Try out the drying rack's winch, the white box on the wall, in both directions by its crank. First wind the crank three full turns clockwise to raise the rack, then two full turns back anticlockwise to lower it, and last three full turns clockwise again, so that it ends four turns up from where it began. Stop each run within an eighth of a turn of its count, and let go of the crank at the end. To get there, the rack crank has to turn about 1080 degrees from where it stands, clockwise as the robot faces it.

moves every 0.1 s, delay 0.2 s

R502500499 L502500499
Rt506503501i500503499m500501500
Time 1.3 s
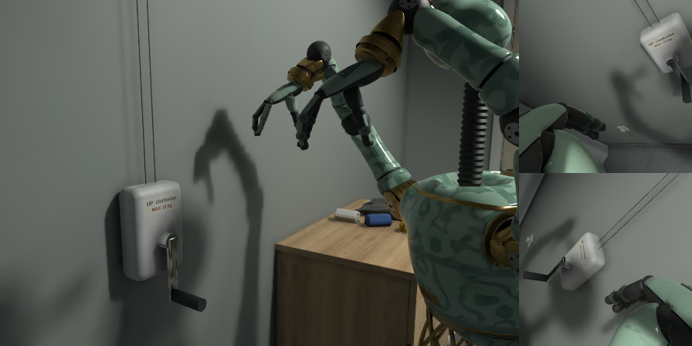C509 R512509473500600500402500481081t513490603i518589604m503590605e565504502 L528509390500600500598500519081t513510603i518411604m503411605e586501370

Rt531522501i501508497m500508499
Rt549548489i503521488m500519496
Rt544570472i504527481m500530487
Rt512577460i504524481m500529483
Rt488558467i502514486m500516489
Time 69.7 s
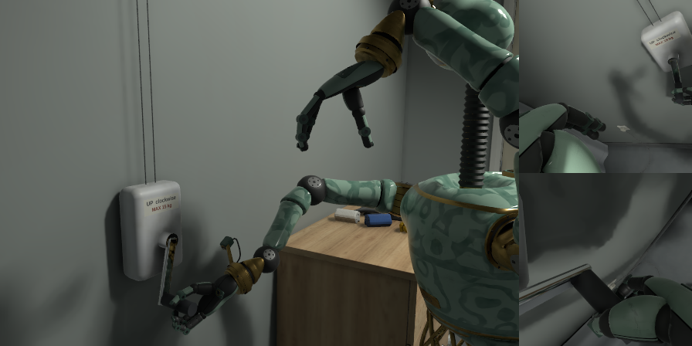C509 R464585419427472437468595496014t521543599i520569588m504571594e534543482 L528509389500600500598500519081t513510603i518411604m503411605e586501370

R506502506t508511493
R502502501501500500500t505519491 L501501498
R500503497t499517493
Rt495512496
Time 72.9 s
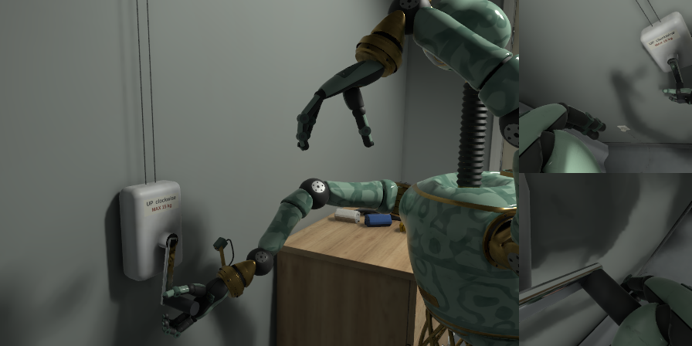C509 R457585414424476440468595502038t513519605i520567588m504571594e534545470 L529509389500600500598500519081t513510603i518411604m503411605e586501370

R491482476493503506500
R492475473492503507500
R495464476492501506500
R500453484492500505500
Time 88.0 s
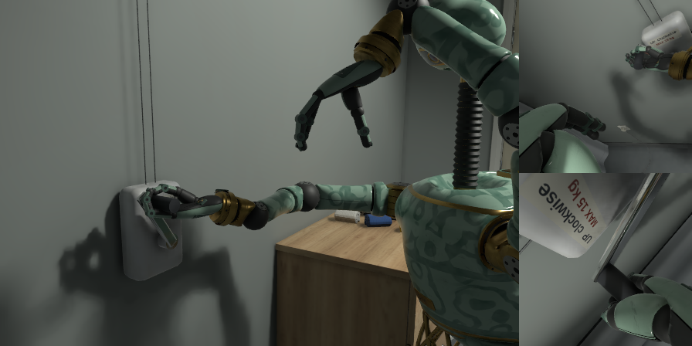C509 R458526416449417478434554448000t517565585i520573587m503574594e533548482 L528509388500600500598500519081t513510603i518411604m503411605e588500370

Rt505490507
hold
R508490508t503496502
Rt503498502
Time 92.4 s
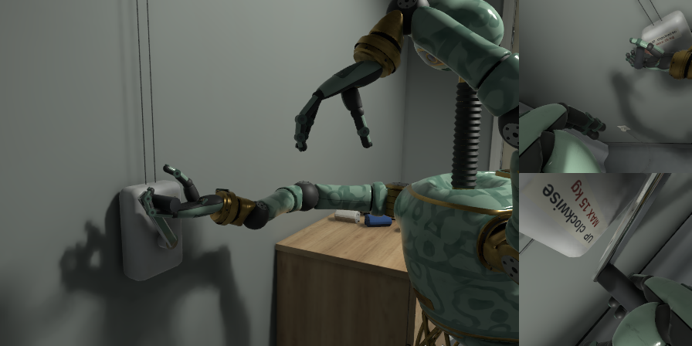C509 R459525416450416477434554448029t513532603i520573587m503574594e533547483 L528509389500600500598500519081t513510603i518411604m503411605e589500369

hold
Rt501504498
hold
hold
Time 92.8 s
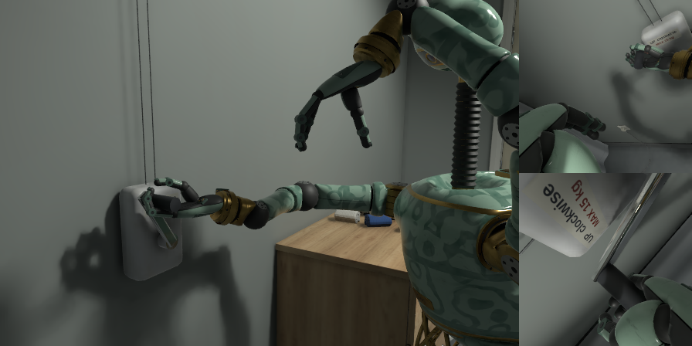C509 R459525416450417477434554448007t517554594i520573587m503574594e533547483 L528509389500600500598500519081t513510603i518411604m503411605e589500369

R511490513498502501500
R514488518494503503500
R517487524493503504500
R520487529493502504500
R522489534493502503500
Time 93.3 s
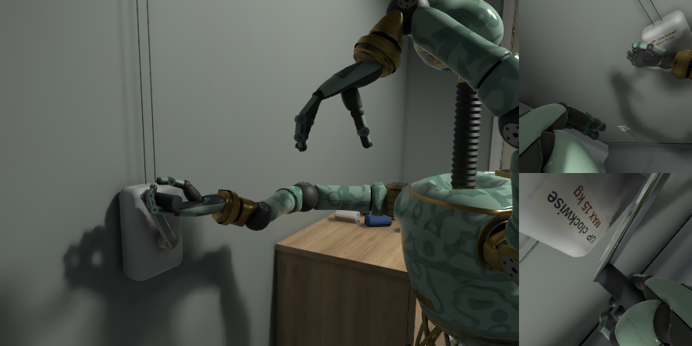C509 R460524418452414482431550447006t517554594i520573587m503574594e533549484 L528509388500600500598500519081t513510603i518411604m503411605e589500369

R524492539493502503500 L506499507
R526499542494503502500
R526505544497503501500
R524513543500503498500
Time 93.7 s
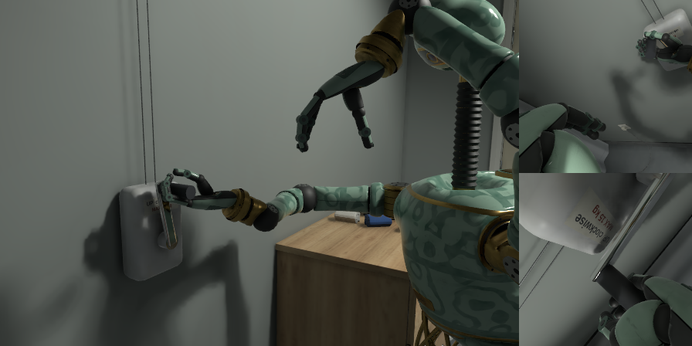C509 R467522427457410493428539442007t517554594i519573588m504574594e534551493 L528509388500600500598500521081t513510603i518411604m503411605e589500370

R522520539503504496500
R519524533507503495500 L502501502
R514526527510501493500 L502501504
R508526524512499490500 L501500510
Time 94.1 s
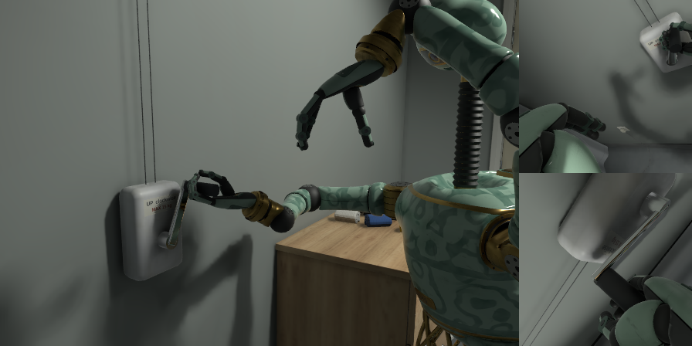C509 R476526442458409498425536444006t517554594i518574588m504572594e539554505 L528509388500600500599500517081t513510603i518411604m503411605e588500369

R504524520514499488500 L501500512
R498519511516500487500 L500500508
R494513501518500487500 L499500503
R491509495519500486500 L499500500
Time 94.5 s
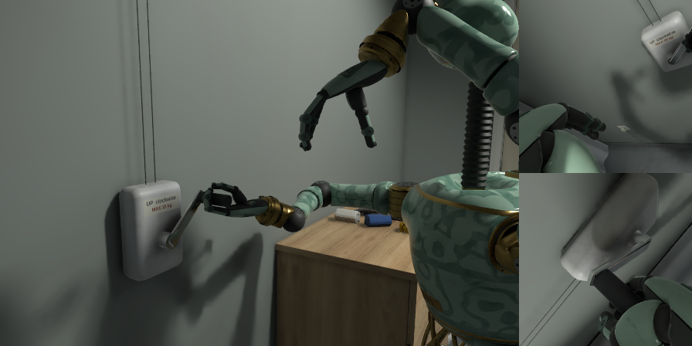C509 R480533447451414484430550449005t517554594i517573589m504571594e546554515 L529509389500600500598500519081t513510603i518411604m503411605e587500371

R489506490518500486500 L499500499
R490503486518499487500 L500500498
R492501484517498488500 L501500495
R495502485516498489500 L502500492
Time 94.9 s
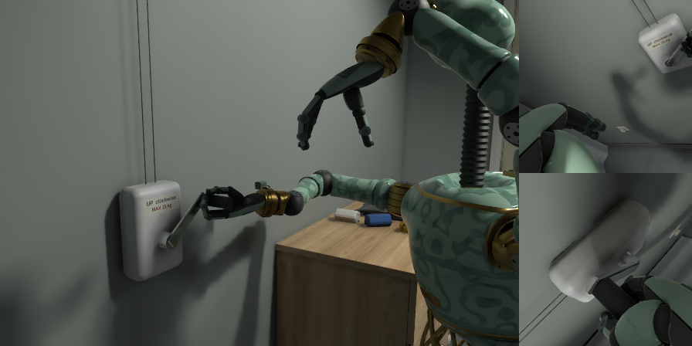C509 R476535445438430464441571463003t517554594i519569589m504571594e545545515 L529509391500600499598500519081t513510603i518411604m503411605e586501371

R499506490516498489500 L503500493
R503511499516498489500
R507516508515499488500
R510523516514499488500t500502498 L502500502
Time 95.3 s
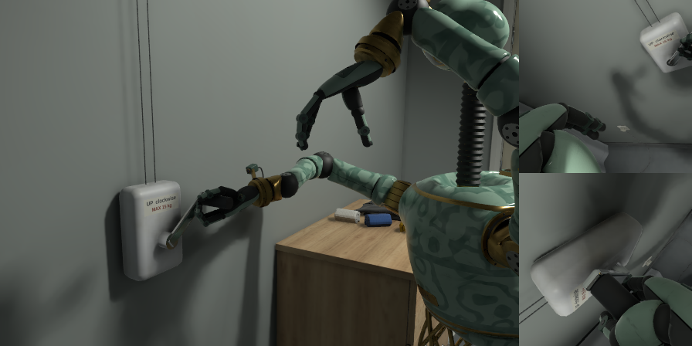C509 R473538440430452447455587481003t517554594i520567588m504571594e545531510 L528509390500600500598500520081t513510603i518411604m503411605e586501369

R512530522514499489500t500510493 L501501504
R511536521512499489500t499519487
R508540516510499490500t500527480 L501499507
R504545507509499491500t500527478
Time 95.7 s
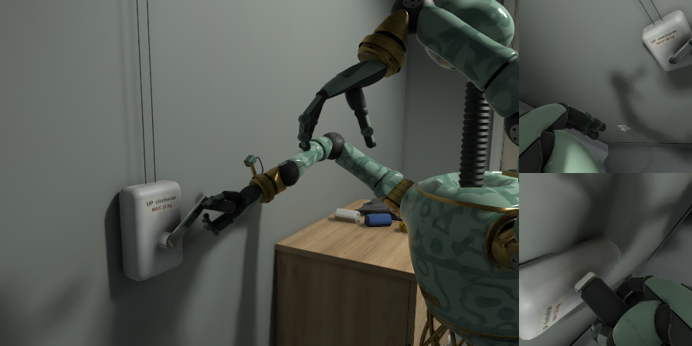C509 R475546442426478436469595502013t518544599i520567588m504571594e551519508 L529509388500600500598500519081t513510603i518411604m503411605e586501369

R498549498507499492500t501526477
R493551489506500494500t503524477
R490551485505501496500t505522480
R488548483502502499500t506517485
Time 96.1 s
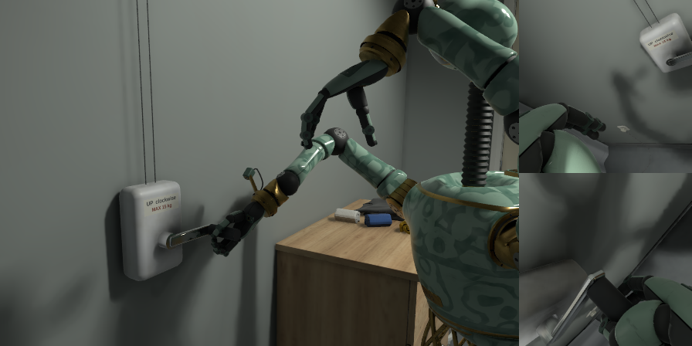C509 R477561444426497433481597516002t515555592i520567588m504571594e549518503 L530509390500600500598500519081t513510603i518411604m503411605e586501370

R485542478500503502500t507508495
R479534471496504506500t505499502
R473527465491505509500t500490508
R470518461488506511500t496485508
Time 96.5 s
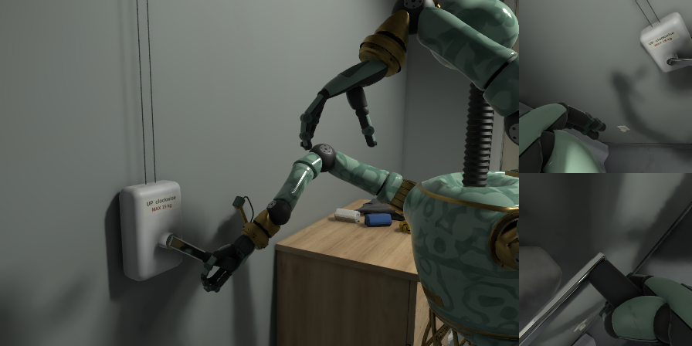C509 R471578435424503435483596524000t524563587i520571588m504571594e539529492 L530509390500600500598500519081t513510603i518411604m503411605e585501370

R470510458487505512500t495487506
R473502459488504511500t498487505
R479495466490503508500t500486504
R488492478494502504500
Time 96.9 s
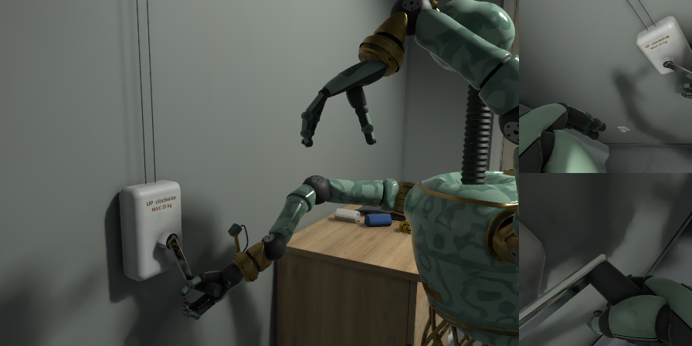C509 R463585425421483442470594513009t523548596i520568588m504571594e533548480 L530508393500600499598500519081t513510603i518411604m503411605e585502370

R496491490t503501498
R500492497t506518489
R501492500t507528482
Rt502526484
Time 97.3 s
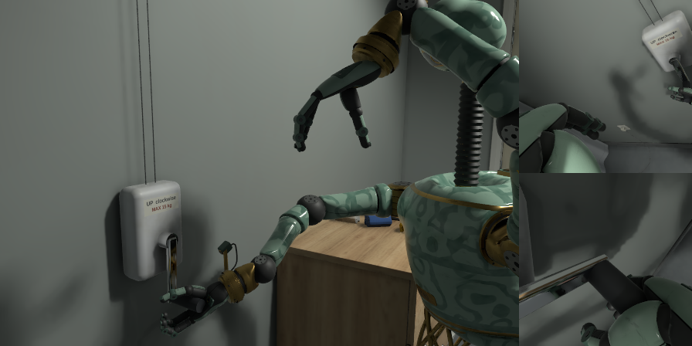C509 R457586416422470444462592505022t524535600i520567588m504571594e533556475 L527509389501600500598499520081t513510603i518411604m503411605e586502368

R500494497t497521487 L503501499
R500494498500502497500t492517492
Rt486508500
R499496496t479496508
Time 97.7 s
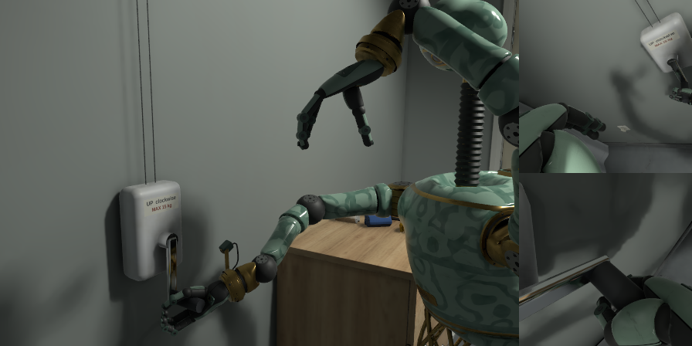C509 R458585417422469445461592504000t529561585i520567588m504571594e533556476 L529509390500600500598500519081t513510603i518411604m503411605e587501369

Rt487494507i499492504m500493505
R499497495t493482511i499492505m500501505
Rt495483507i498491504m500504504 L501501497
R499497494t494480507i499491503m500510504
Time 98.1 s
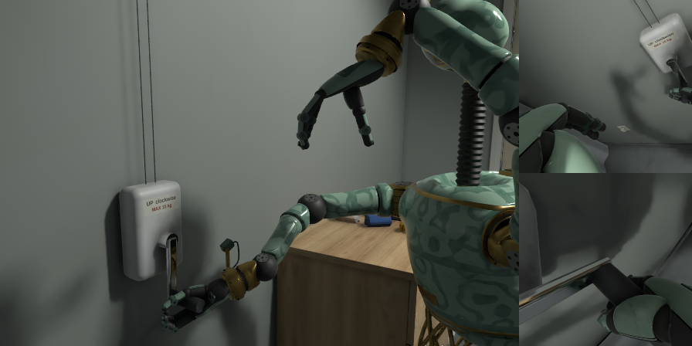C509 R458584418422469445461592504000t515556595i519567589m504570595e533555476 L529509390500600499598500519081t513510603i518411604m503411605e586501369

Rt489464505i499493503m500509503
R499496495t491455501i500496504m500507503
Rt493459498i500501504m500507503
Rt498474496i500503504m500506502
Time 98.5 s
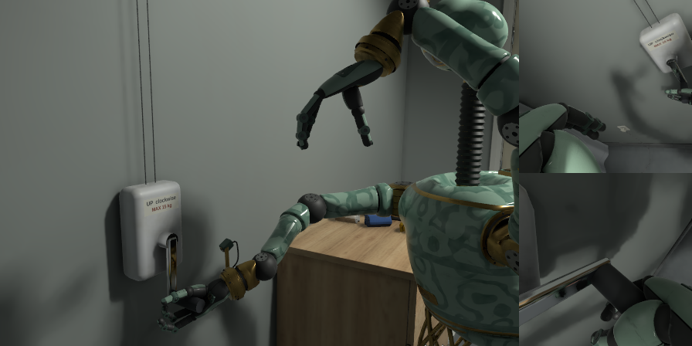C509 R458584417422470445462592504021t509533605i517556594m504577601e533555476 L528509390500600500598500519081t513510603i518411604m503411605e586501369

Ri500505504m500506502
Rt502495499i500505504m500506501
R499496495i500505503
Rt501498500i500506503
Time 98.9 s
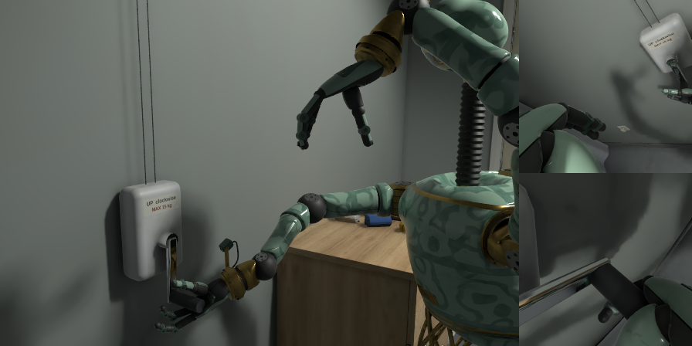C509 R458584417422470445462592504066t503494603i517558600m503585604e533555476 L529509390500600500598500519081t513510603i518411604m503411605e586501369

Ri500506503
R500497496i500506502
R503499500i500506502
R509501504i500507501
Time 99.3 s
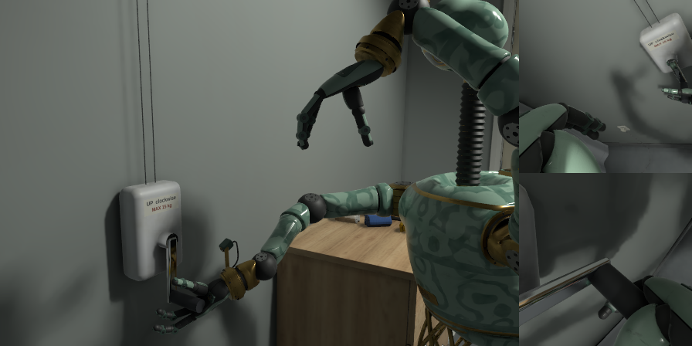C509 R458584417422471445462592504074t505491603i517566604m503589605e533555476 L529509390500600500598500519081t513510603i518411604m503411605e586501369

R516504505i500506501
R521505506499502500500i500507501
R527504503498501501500i500506500
R532503496497500501500i500507500
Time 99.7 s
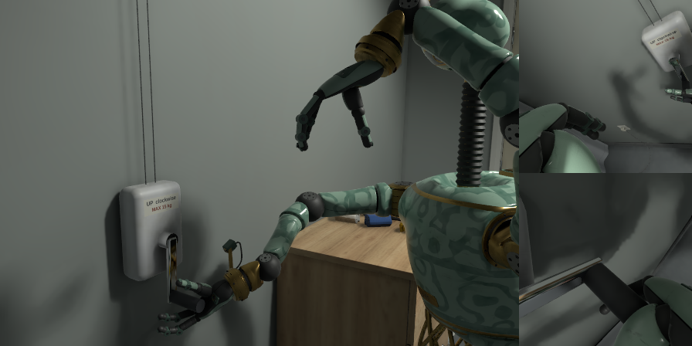C509 R461585417421471445463593505078t505491603i517574606m503589605e533554480 L528509388500600500598500520081t513510603i518411604m503411605e587501369

R535501489497500501500i500507499
R538498483497500501500i500507499
R540494480497500502500i500507498
R540492480
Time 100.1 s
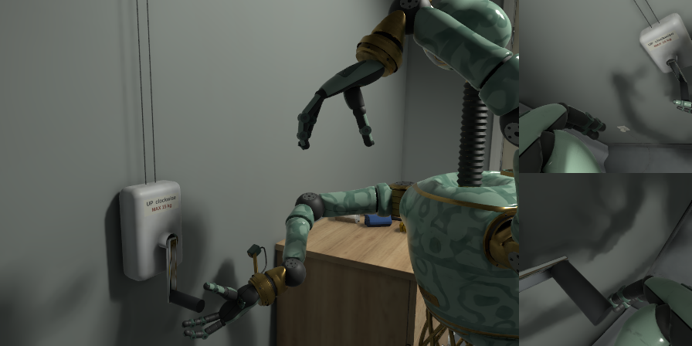C509 R474587416421468447461592502081t505491603i517582606m503589605e533556483 L529509390500600500598500519081t513510603i518411604m503411605e586501370

R534492485499500501500
R526493490499500501500
R514496495
R504498500
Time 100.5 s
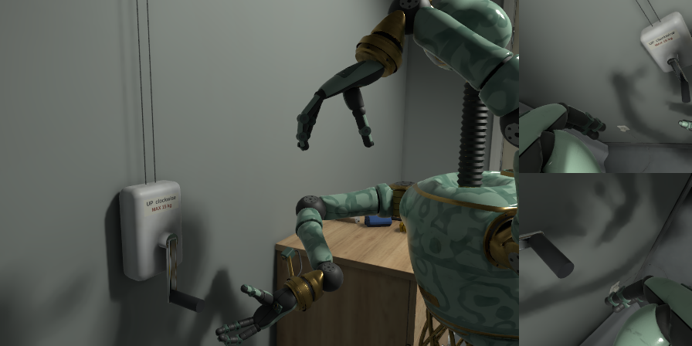C509 R490584408422465448460592500081t505491603i517588605m503589605e533557478 L529509389500600500598500519081t513510603i518411604m503411605e586501370

hold
hold
R501500501
hold
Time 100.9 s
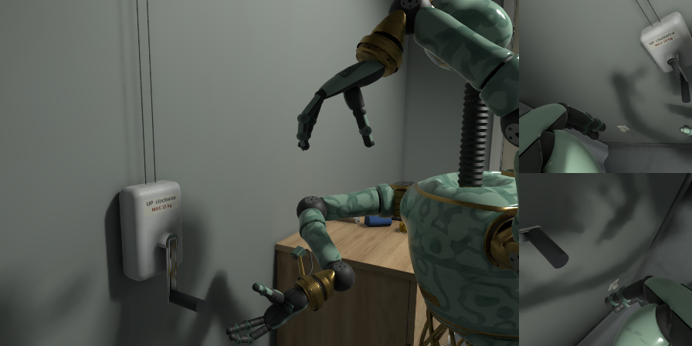C509 R494583407422465449459591499081t505491603i517588605m503589605e533557476 L529509389500600500598500519081t513510603i518411604m503411605e586501370

R501500500
R501500499
hold
hold
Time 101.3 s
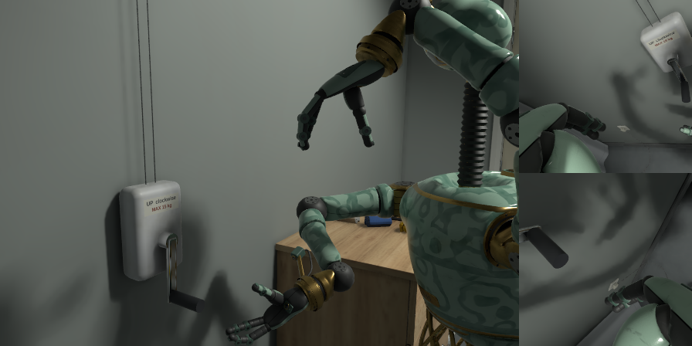C509 R494583407422465448459591499081t505491603i517588605m503589605e533557476 L529509389500600500598500519081t513510603i518411604m503411605e586501370

hold
hold
hold
hold
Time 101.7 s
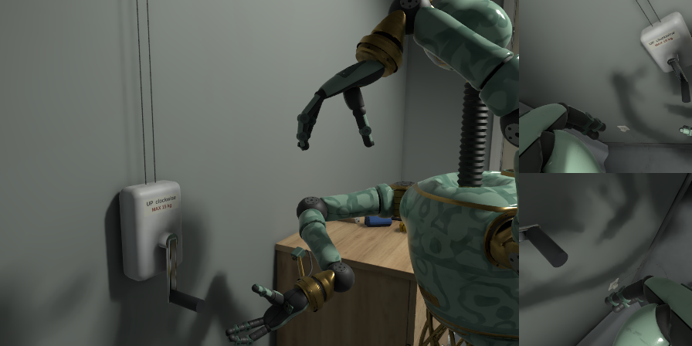C509 R494583406422465448459591499081t505491603i517588605m503589605e533557476 L529509389500600500598500519081t513510603i518411604m503411605e586501370

hold
hold
hold
hold
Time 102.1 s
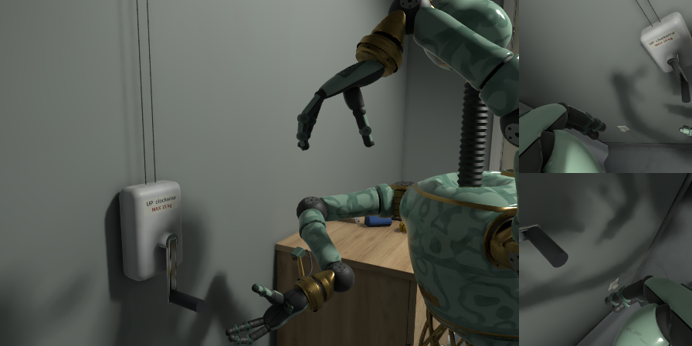C509 R494583406422465448459591499081t505491603i517588605m503589605e533557476 L529509389500600500598500519081t513510603i518411604m503411605e586501370

done
